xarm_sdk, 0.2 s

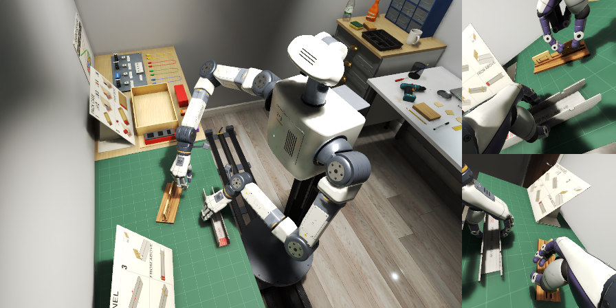R 437 -226 94, -8 14 -99, 75 67 3, 18, tips 15 30 124, 23 63 126, 6 63 125, -10 40 66, -21 39 60. L 372 -78 41, 1 -5 -100, -99 10 -2, 43, tips 15 -18 124, 21 -75 126, 4 -77 126, -12 -102 122, -28 -105 102. Base. Camera 632 545 1169, -31 -59 -75, -89 45 3
right.set_servo_cartesian([436.7, -226.4, 94.0, 178.1, -9.3, 132.1])
right.set_gripper_position(157)
right.move_thumb(15.1, 30.5, 124.3)
right.move_index(23.5, 63.1, 125.6)
right.move_middle(6.0, 63.4, 125.1)
right.move_ring(-10.1, 40.3, 66.0)
right.move_little(-21.0, 39.0, 59.5)
left.set_servo_cartesian([371.9, -77.9, 40.7, -179.1, -3.0, -96.0])
left.set_gripper_position(381)
left.move_thumb(14.6, -17.8, 124.3)
left.move_index(21.0, -75.0, 125.6)
left.move_middle(4.0, -76.6, 125.9)
left.move_ring(-12.1, -101.8, 121.7)
left.move_little(-28.0, -105.2, 101.7)
base.move(0.0, 0.0, 0.0)

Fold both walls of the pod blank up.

right.set_servo_cartesian([449.6, -234.0, 95.4, 175.5, -14.1, 117.2])
right.set_gripper_position(161)
right.move_thumb(14.8, 29.8, 124.4)
right.move_index(23.5, 63.2, 125.7)
right.move_middle(6.2, 62.9, 125.7)
right.move_ring(-10.1, 40.4, 65.9)
right.move_little(-21.4, 39.1, 59.3)
left.set_servo_cartesian([371.8, -77.9, 40.6, -179.1, -2.9, -96.0])
left.set_gripper_position(272)
left.move_thumb(15.2, -19.8, 124.3)
left.move_index(21.0, -72.8, 125.4)
left.move_middle(4.0, -73.9, 125.7)
left.move_ring(-12.1, -102.4, 121.7)
left.move_little(-28.0, -105.2, 102.0)
base.move(0.0, -0.3, 0.0)
